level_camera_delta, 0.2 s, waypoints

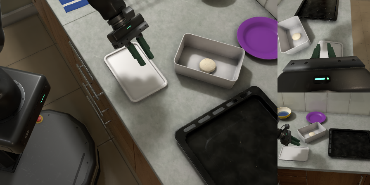R 5 808 565, 53 64 -55, -72 0 -69, 24. Camera 901, -2 87 49, 100 2 0

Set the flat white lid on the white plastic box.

R448523492496516498497
